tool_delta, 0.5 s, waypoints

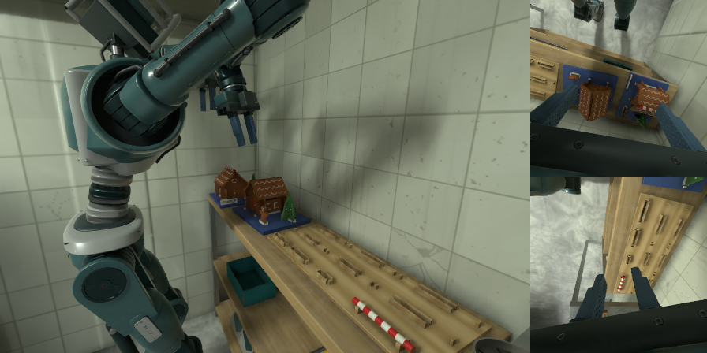R -46 41 623, 25 96 -12, 64 -7 77, 36. L -219 -62 945, 0 100 0, -51 0 86, 110. Base. Camera 385, 0 22 98, 100 0 0

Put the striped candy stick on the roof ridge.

R372487557513528548500 L500500500 B500500500
